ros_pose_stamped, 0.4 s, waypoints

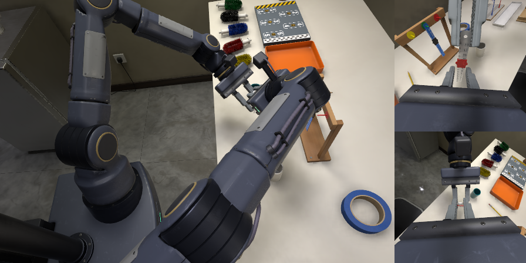R 495 317 223, -23 68 -70, 81 54 25, 15. L 504 342 145, 53 -63 -57, -84 -49 -25, 26. Camera 360 -133 747, -6 56 -82, 98 -11 -15
right_pose: {position: {x: 0.4955, y: 0.3172, z: 0.2234}, orientation: {x: -0.394, y: -0.834, z: -0.277, w: 0.270}}
right_gripper: {position: 0.0148}
left_pose: {position: {x: 0.5044, y: 0.3419, z: 0.1450}, orientation: {x: 0.738, y: -0.490, z: 0.446, w: 0.129}}
left_gripper: {position: 0.0265}

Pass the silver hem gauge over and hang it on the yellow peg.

right_pose: {position: {x: 0.4953, y: 0.3172, z: 0.2235}, orientation: {x: -0.394, y: -0.834, z: -0.277, w: 0.270}}
right_gripper: {position: 0.0108}
left_pose: {position: {x: 0.5060, y: 0.3396, z: 0.1431}, orientation: {x: 0.738, y: -0.489, z: 0.445, w: 0.131}}
left_gripper: {position: 0.0125}
